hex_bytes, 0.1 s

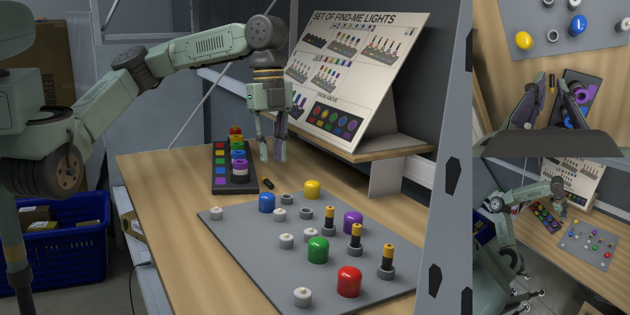R 73 296 874, 5 98 -17, -96 0 -29, 21. Base. Camera 376, 0 33 94, 100 1 0

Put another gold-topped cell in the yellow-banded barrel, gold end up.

7ED7FD876800800800D30800800800
